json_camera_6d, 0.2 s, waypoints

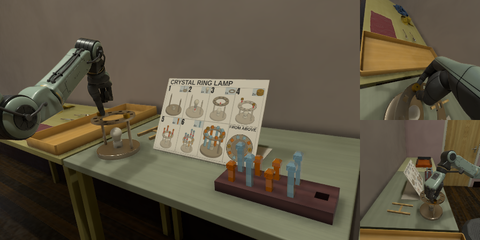R -308 -37 1021, 9 95 29, -13 -28 95, 5, tips 12 39 147, 22 72 149, 8 54 84, -14 50 75. Base. Camera 397, -9 -95 -29
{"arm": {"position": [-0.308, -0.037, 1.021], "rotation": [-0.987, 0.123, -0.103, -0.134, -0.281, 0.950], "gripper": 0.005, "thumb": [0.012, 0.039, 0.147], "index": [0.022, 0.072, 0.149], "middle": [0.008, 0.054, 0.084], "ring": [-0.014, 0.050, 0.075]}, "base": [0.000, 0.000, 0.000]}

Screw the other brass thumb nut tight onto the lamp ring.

{"arm": {"position": [-0.310, -0.037, 1.019], "rotation": [-0.988, 0.120, -0.101, -0.131, -0.277, 0.952], "gripper": 0.002, "thumb": [0.020, 0.038, 0.147], "index": [0.021, 0.072, 0.149], "middle": [0.008, 0.054, 0.084], "ring": [-0.014, 0.050, 0.075]}, "base": [0.000, 0.000, 0.000]}
